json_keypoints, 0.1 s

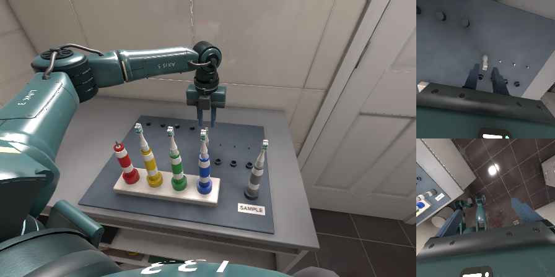R 395 -271 341, 0 0 -100, 0 -100 0, 110. L 535 282 107, 0 0 -100, 34 -94 0, 28. Base. Head 29 42. Camera 103 40 485, 65 36 -67, 48 -88 0
{"right": {"points": [394.7, -271.2, 461.1, 394.7, -206.2, 341.1, 394.7, -336.2, 341.1]}, "left": {"points": [535.1, 281.5, 226.9, 543.7, 258.8, 106.9, 527.1, 304.3, 106.9]}, "base": [0.0, 0.0, 0.000], "head": [0.500, 0.736]}

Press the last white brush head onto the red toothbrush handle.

{"right": {"points": [394.8, -271.3, 461.0, 394.8, -206.3, 341.0, 394.8, -336.3, 341.0]}, "left": {"points": [534.8, 281.5, 227.0, 543.5, 258.7, 107.0, 526.9, 304.2, 106.9]}, "base": [-0.1, 0.1, 0.000], "head": [0.498, 0.736]}
